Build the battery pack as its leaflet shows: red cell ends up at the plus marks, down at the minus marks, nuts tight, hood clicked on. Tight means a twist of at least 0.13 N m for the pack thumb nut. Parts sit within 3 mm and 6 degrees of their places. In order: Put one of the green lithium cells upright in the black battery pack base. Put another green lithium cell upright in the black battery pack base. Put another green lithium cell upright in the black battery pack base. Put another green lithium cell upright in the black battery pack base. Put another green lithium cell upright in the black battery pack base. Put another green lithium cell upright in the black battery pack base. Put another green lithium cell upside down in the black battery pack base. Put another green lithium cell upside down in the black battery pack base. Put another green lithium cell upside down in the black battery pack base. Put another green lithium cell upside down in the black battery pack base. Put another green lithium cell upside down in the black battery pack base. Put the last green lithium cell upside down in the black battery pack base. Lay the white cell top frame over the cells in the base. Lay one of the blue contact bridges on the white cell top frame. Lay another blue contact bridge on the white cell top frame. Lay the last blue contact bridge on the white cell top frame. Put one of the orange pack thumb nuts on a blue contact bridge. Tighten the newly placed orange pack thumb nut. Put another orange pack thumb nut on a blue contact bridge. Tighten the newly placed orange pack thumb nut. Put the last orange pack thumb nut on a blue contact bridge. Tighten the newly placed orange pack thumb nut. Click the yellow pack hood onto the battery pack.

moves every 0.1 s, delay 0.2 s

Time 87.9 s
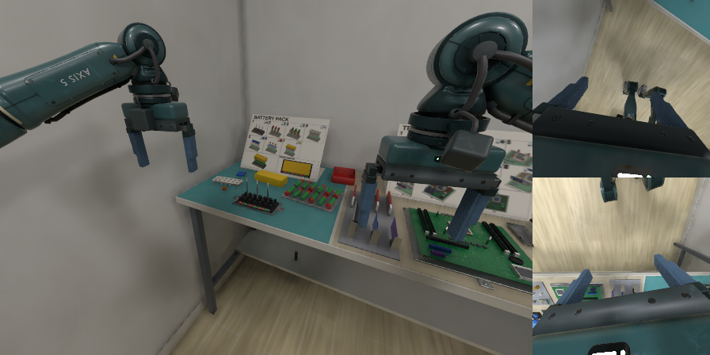C524 R551551315500600499403500524110e608529279 L446543356500600500597500477110e400521307 E514525

hold
L496502501500499500500
L490504502500497500500e494498494
L479509505500495500500e489495488
L467514508500492500500e484500486
L458518510500489500500e482508487
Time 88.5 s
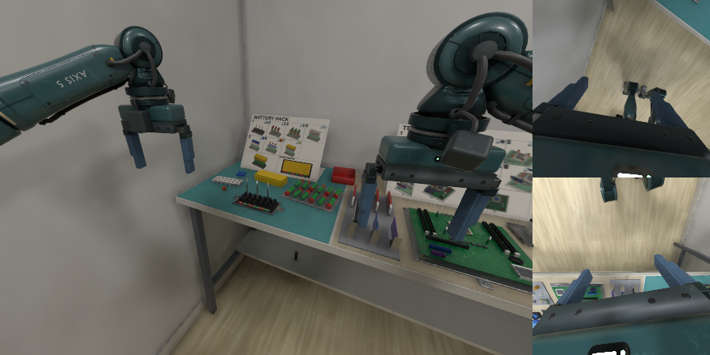C524 R551551315500600499403500524110e608529279 L441545357500600500598500481110e397520304 E514525

L454520511500488500500
L453520511500488500500
L453521511500488500500
L454521509500488500500
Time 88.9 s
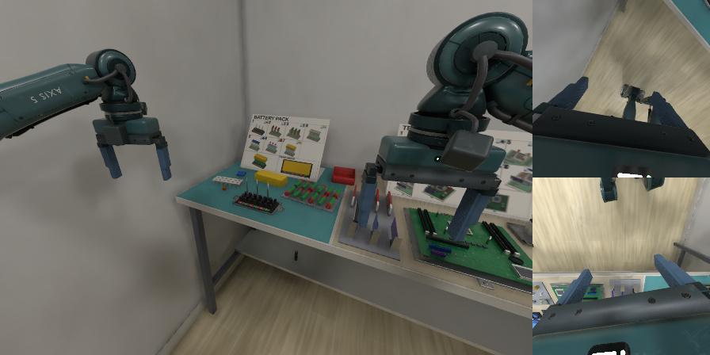C524 R551551315500600499403500524110e608529279 L422553361501600500600499498110e390525299 E514525

L457519504500488501500
L466517491500488501500
L477515475501488500500
L485513462501487500500
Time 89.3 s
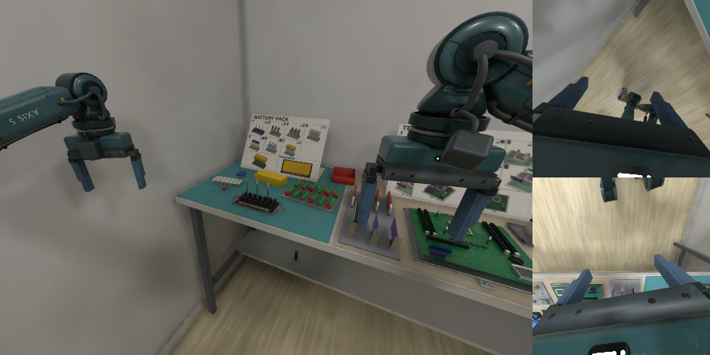C524 R551551315500600499403500524110e608529279 L404562361500600499599500516110e384531294 E514525

L490512453500487500500
L494510459499490500500
L496506473500494500500
L498504483499496500500
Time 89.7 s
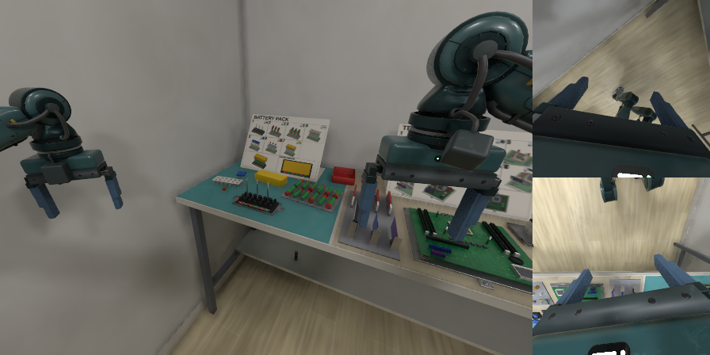C524 R551551315500600499403500524110e608529279 L400567344500600500594500533110e374541280 E514525

L499503485499497500500
L498503485499497500500
L498504485500497500500
L499505485500496500500
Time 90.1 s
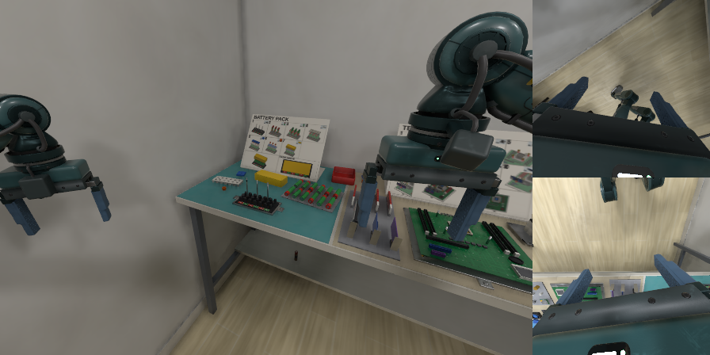C524 R551551315500600499403500524110e608529279 L399568338500600500593500538110e372544276 E514525

Re500500499 L497506479500495500500e495506481
L496506471499493500500e493506473
L494508463499491500500e492507465
L494509458500490500500e493507457
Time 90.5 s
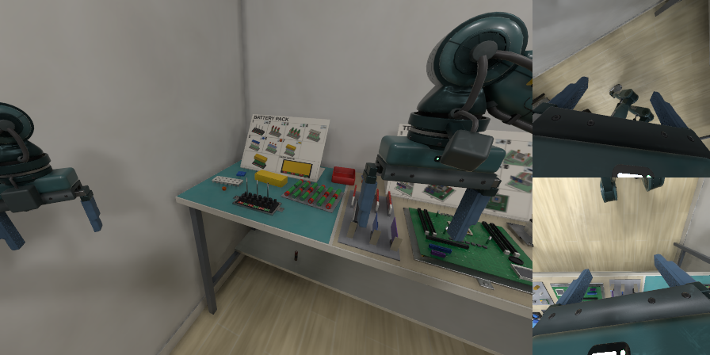C524 R551551315500600499403500524110e608529279 L398571330500600500590500543110e370548270 E514525

L494512454500489499500e495503447
L493512450500488500500e499496439
Re500501500 L493512449499488500500e506488434
L493511451499489499500e513480434
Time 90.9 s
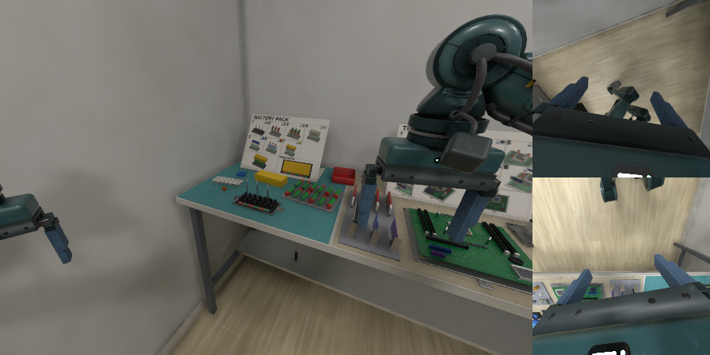C524 R551551315500600499403500524110e608529279 L395576308500600501580500559110e368549244 E514525

L494511454500489499500e520477435
L496508465500492500500e520478450
L497505477500495500500e516485469
L498503489499497500500e507496486
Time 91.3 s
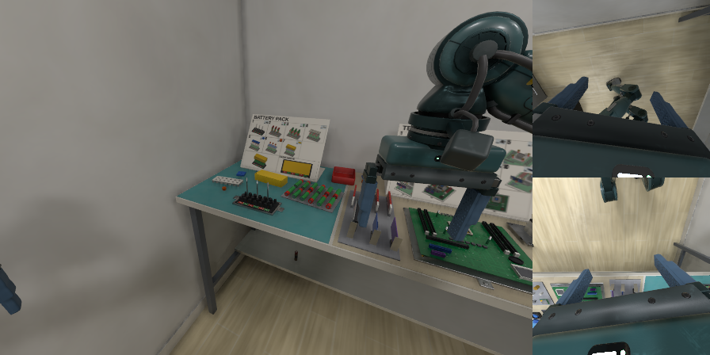C524 R551551315500600499403500524110e608529279 L393580291500600501571500570110e373543223 E514525

Le501501496
hold
L500500500
hold
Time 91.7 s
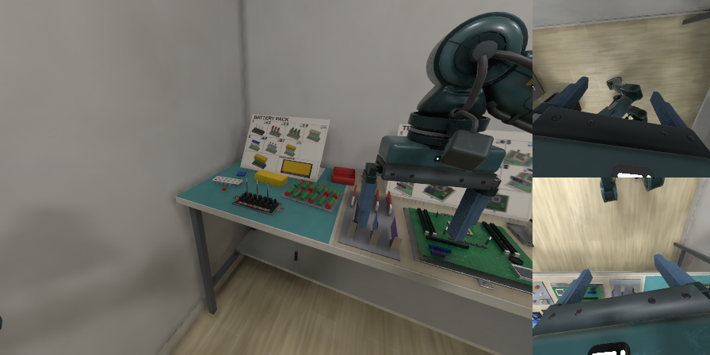C524 R551551315500600499403500524110e608529279 L392581286500600500569500573110e377539214 E514525

R500496500e500496500 L500496500e500496499
R500489500e500489500 L500489500e500489499
R500483500e500483500 L500483500e500483499
R500483500e500483500 L500484500e500483499
R500489500e500488500 L500489500e500488499
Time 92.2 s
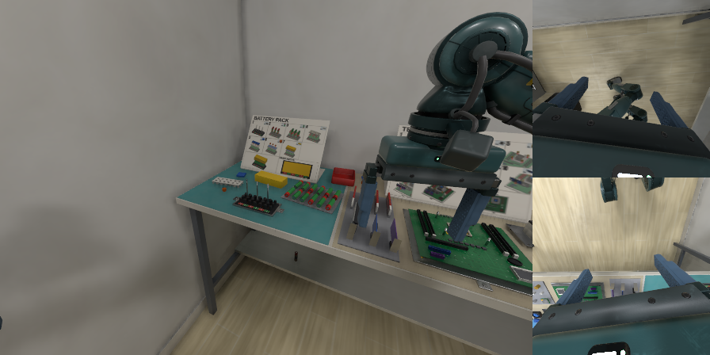C524 R551551315500600499403500524110e608528279 L392581286500600500569500573110e377538214 E514525

hold
hold
hold
R500499500
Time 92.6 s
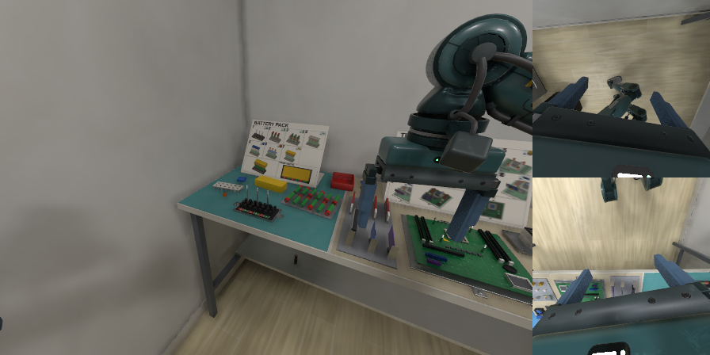C524 R551551315500600499403500524110e608529279 L392581286500600500569500573110e377539214 E514525

hold
B502500502
B508499507
L500500501 B518497515
B529495524
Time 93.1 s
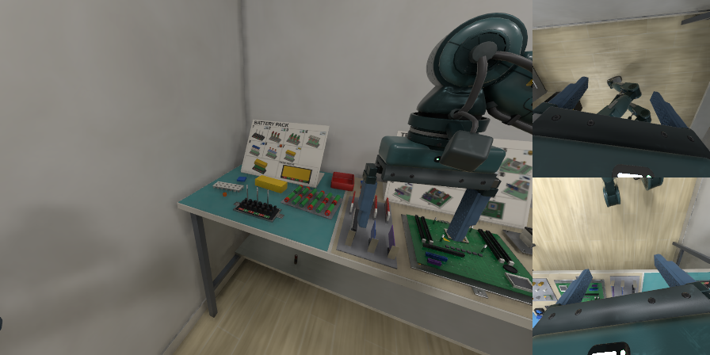C524 R551551315500600499403500524110e608529280 L392581286500600500569500573110e378539215 E514525

B538494533
B547493540
B553492545
B559492550
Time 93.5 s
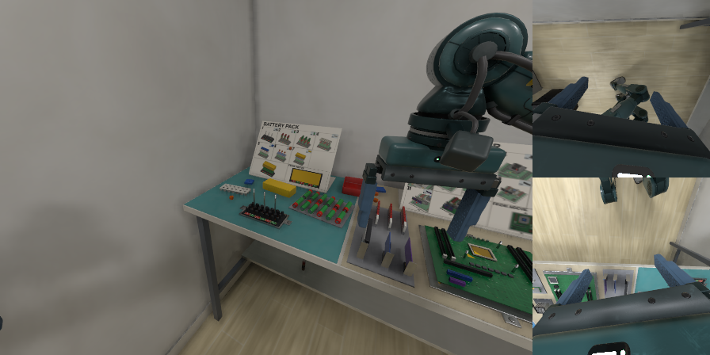C524 R551551315500600499403500524110e608529284 L392581287500600500569500573110e379539215 E514525

B563492554
B566492557
B568491559
B568491558
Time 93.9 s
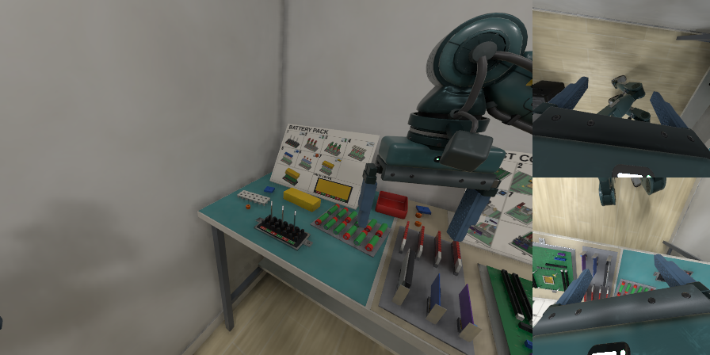C524 R551551315500600499403500524110e608529285 L392581286500600500569500573110e379539215 E514525

B566491556
B562492553
B556493549
B550493543
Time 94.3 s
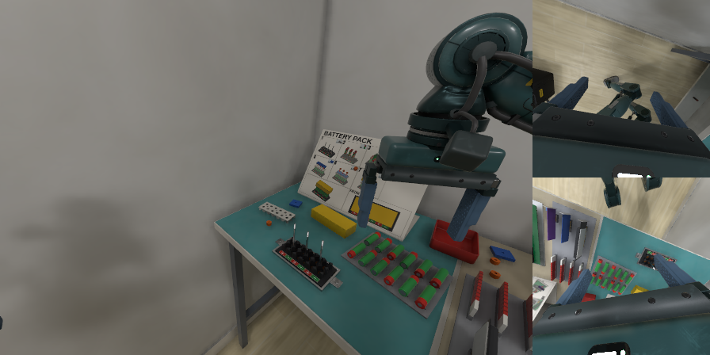C524 R551551315500600499403500524110e608529284 L392581286500600500569500573110e379539215 E514525

B543494536
B534495529
B524496522
B514497513
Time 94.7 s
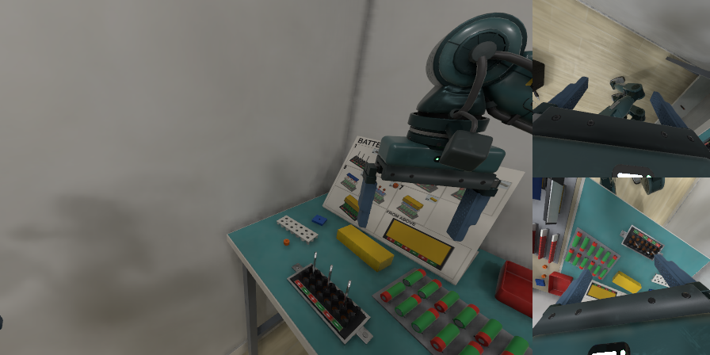C524 R551551315500600499403500524110e607529279 L392581286500600500569500573110e377539214 E514525

hold
hold
hold
hold
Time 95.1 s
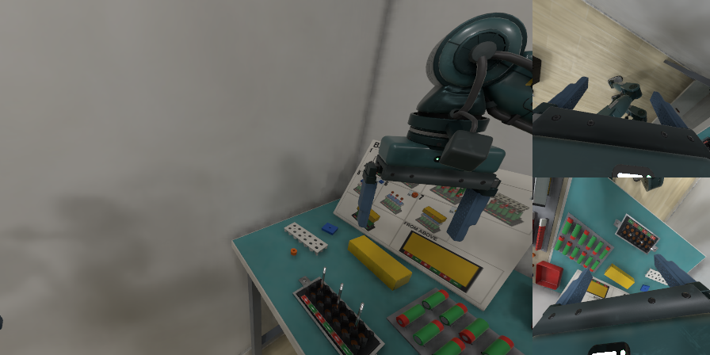C524 R551551315500600499403500524110e608529279 L392581286500600500569500573110e377539214 E514525

hold
R505504500500502500460e505497494
R511511499501506499460e512494486
R524523498502513499460e522494474
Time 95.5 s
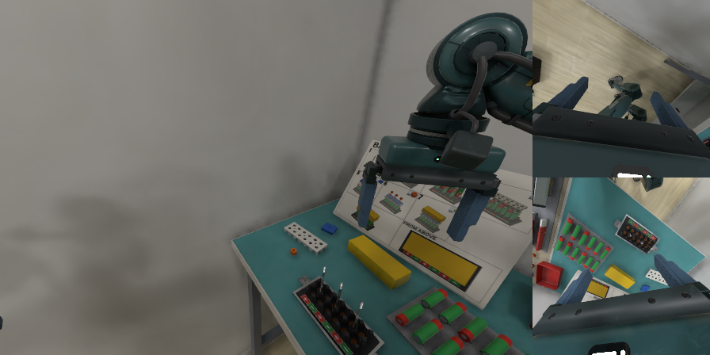C524 R551551315500600499403500524110e608528278 L392581286500600500569500573110e377539215 E514525

R536534498503519498460e528498466
R543540498503522498460e529508465
R545541497503524498460e526517468
R545542497503524498460e524520468
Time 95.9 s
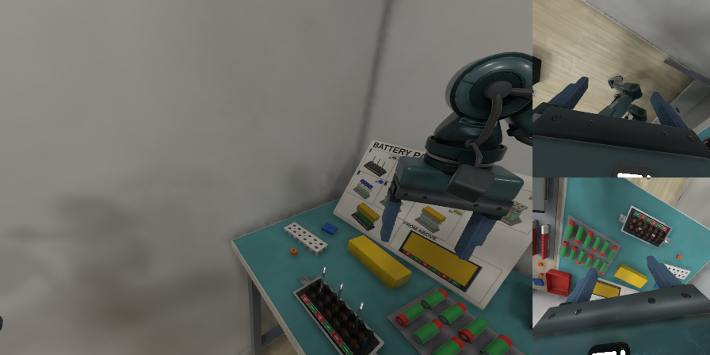C524 R563562314503600502410501544077e619528266 L392581286500600500569500573110e377539215 E514525

R545542497504524498460e520521469
R544540497503523498500
R541538497503521498500
R530527498502515498500
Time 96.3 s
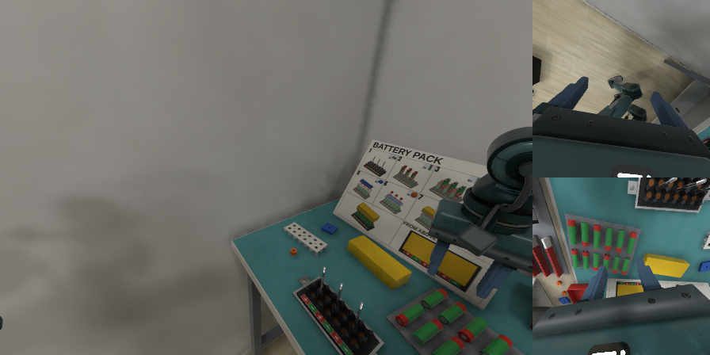C524 R580578313506600505429501570046e626535255 L392581286500600500569500573110e377539215 E514525

R516515499501509499500
R506506500501504499500
R502502500
hold
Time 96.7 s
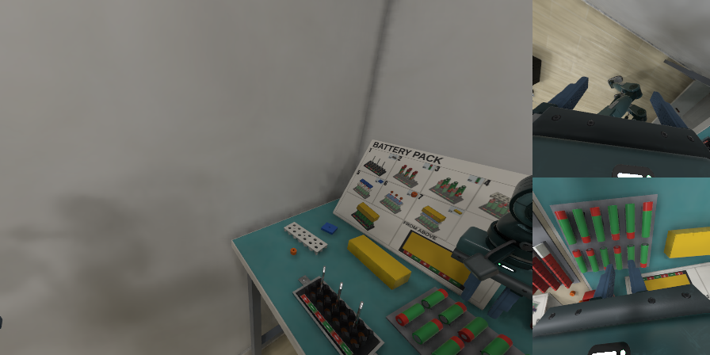C524 R593591312510599506448500585024e630541247 L392581286500600500569500573110e377539215 E514525

hold
hold
R499509498500503500500
R498519496500507500500
R498523495500509500500
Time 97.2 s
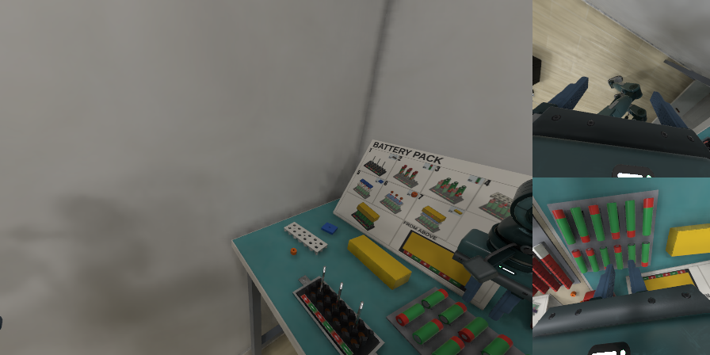C524 R594591312510599507448500586024e631541247 L392581286500600500569500573110e377539215 E514525

R497522495500508500500
R498513497500505500500
hold
R500500500
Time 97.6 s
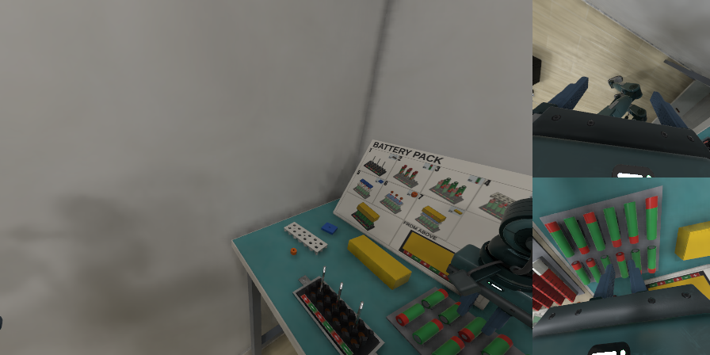C524 R592600310511599505459500591024e631544247 L392581286500600500569500573110e377539215 E514525

hold
hold
R500509500
R500519500
R500521500
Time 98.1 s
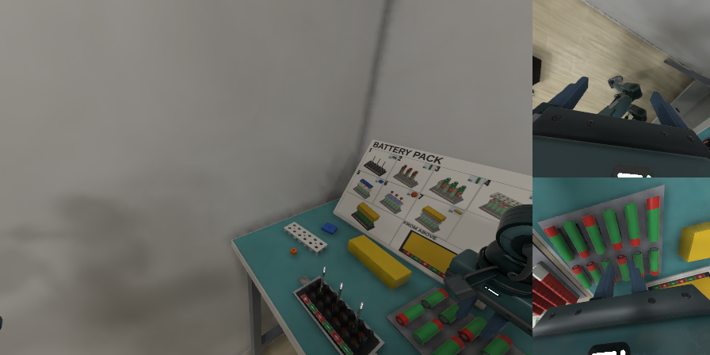C524 R592602310511599505459500591024e631545247 L392581287500600500569500573110e377539215 E514525

R500517500
R500513500
R500510500
hold
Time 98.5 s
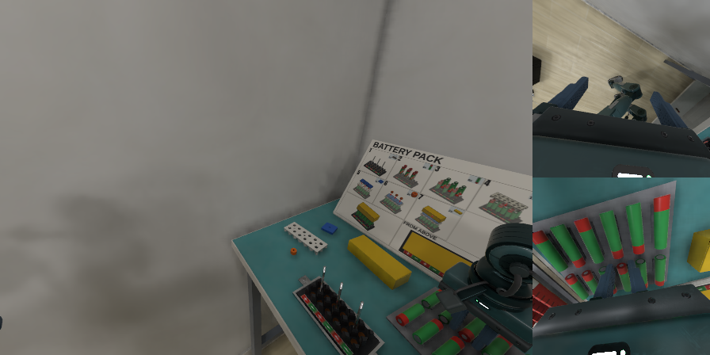C524 R592610310511599505459500591024e631547247 L392581286500600500569500573110e377539215 E514525

hold
R500500500
R500500500500500500485
hold
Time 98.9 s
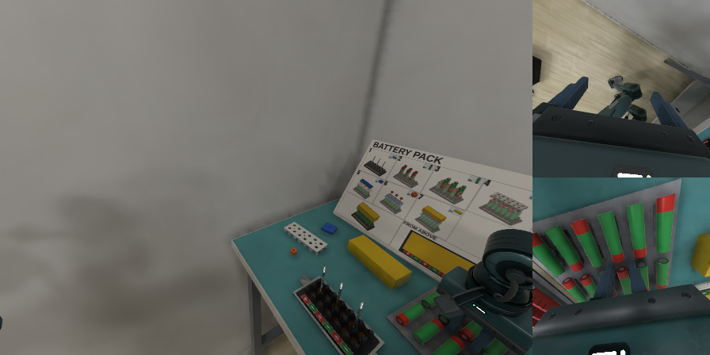C524 R592611310511599505459500591024e631548247 L392581286500600500569500573110e377539215 E514525

hold
hold
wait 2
R500488500e500492499
R499475501499500501500
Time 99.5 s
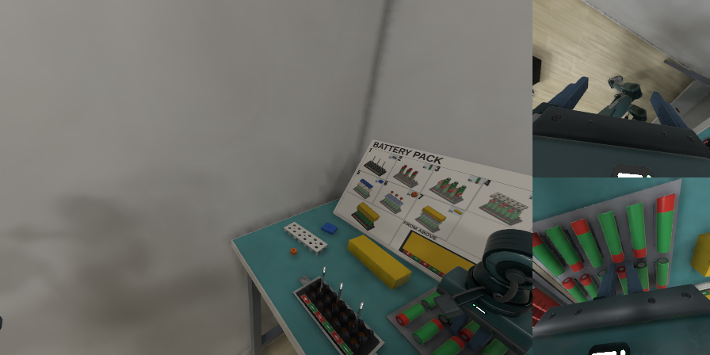C524 R592611310511599505459500591017e631548247 L392581286500600500569500573110e377539215 E514525

R496467503499500502500
R490467508498499505500
R478469518495498510500
R466473528491497515500
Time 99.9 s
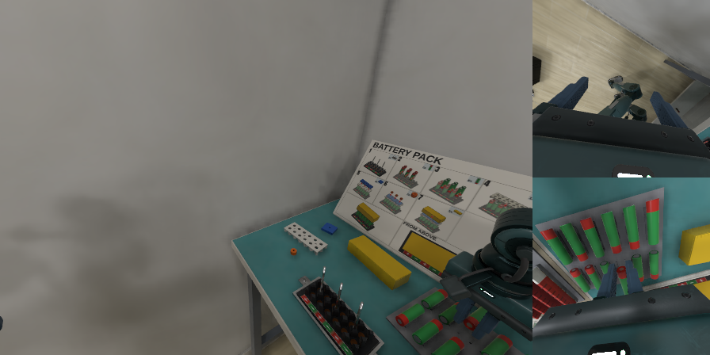C524 R590599312507600504459500591017e630543249 L392581287500600500569500573110e377539215 E514525

R458472535489497520500
R453469538489496523500
R451467540489496523500
R451467540488496523500
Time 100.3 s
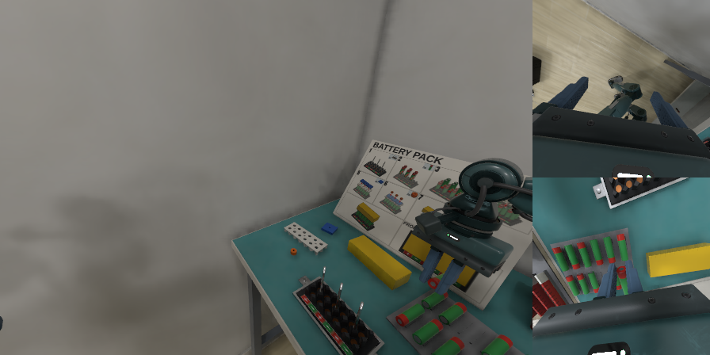C524 R576588323484598490455502589017e624541262 L392581286500600500569500573110e377539214 E514525

R454468538489496522500
R458470535490497520500
R470478525493498515500
R482487516496499509500
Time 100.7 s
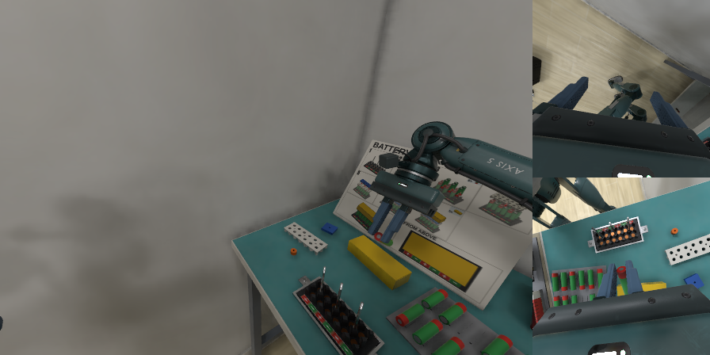C524 R555573340454584472449501586017e606541283 L392581286500600500569500573110e377539214 E514525

R493494508498500504500
hold
R500500500
hold
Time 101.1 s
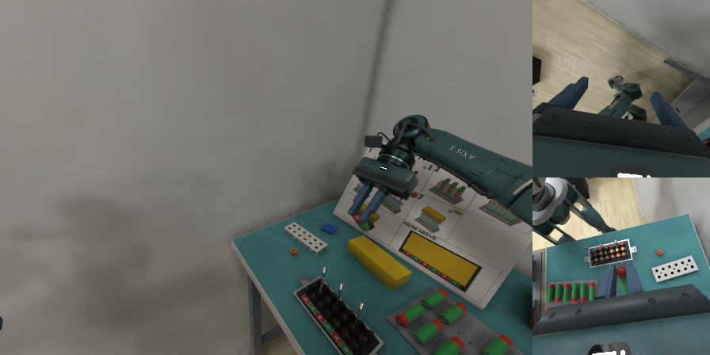C524 R548568346445576466447500585017e592540292 L392581286500600500569500573110e377539214 E514525

hold
R498500499499500502500
R496500497497500505500
R492501495494500508500
R488501492492500512500
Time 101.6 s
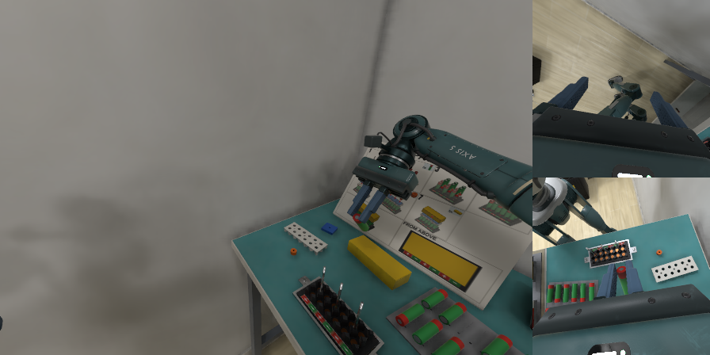C524 R548568345444575465447500585017e593541292 L392581286500600500569500573110e377539215 E514525

R485501490491500514500
R485501490491501515500e505516499
R484501490490501516500
R485500490490500516500
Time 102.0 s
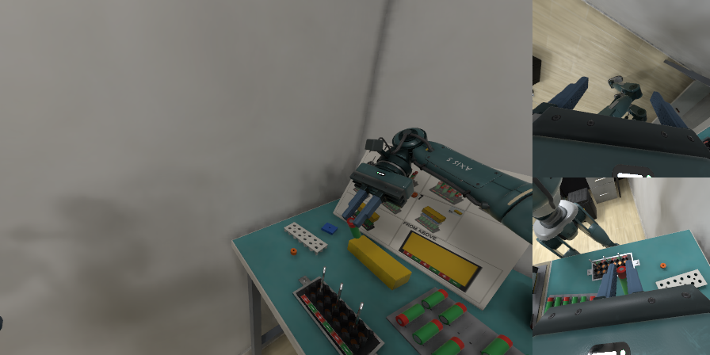C524 R542569342432559458448500585017e593548292 L392581286500600500569500573110e377539215 E514525

R485500491491500515500
R485500491491500515500
R486500491490500515500
R488500492491500514500
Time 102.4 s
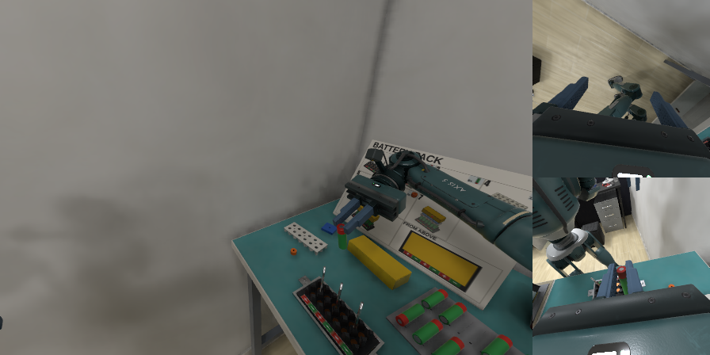C524 R536569338420536451448501585017e594557291 L392581286500600500569500573110e377539215 E514525

R491500494493500511500
R494501495496500507500
R496507498498500504500
R499514500
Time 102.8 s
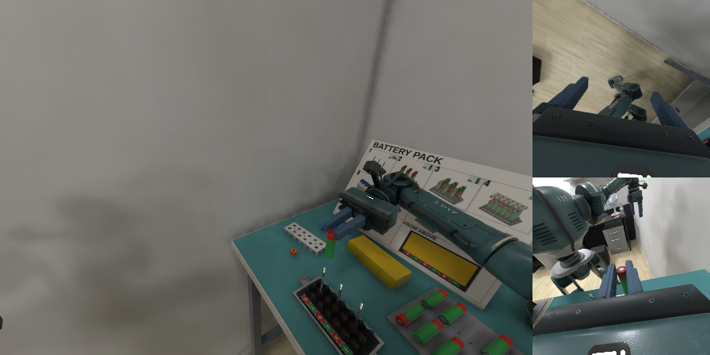C524 R531569335416514448448501585017e594564290 L392581286500600500569500573110e377539215 E514525

R500527500
R500536500
R499532500
R500522500
